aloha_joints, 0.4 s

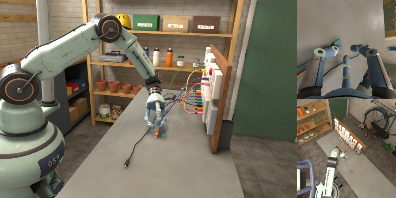R joints -44 49 87 129 -78 26, 449 213 53, 25 -75 -61, -72 -56 41, 25, tips 0 -21 147, 18 10 147, -18 10 146. Torso joints 291. Base. Camera 563 -560 477, -19 91 -36, 98 21 3
[-0.775, 0.851, 1.520, 2.250, -1.367, 0.445, 0.18, 0.000, -0.021, 0.147, 0.018, 0.010, 0.147, -0.018, 0.010, 0.146, 0.291, 0.000, 0.000, 0.000]

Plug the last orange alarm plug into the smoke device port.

[-0.776, 0.898, 1.540, 2.208, -1.308, 0.481, 0.18, 0.000, -0.021, 0.147, 0.018, 0.010, 0.147, -0.018, 0.010, 0.146, 0.291, 0.000, 0.000, 0.000]
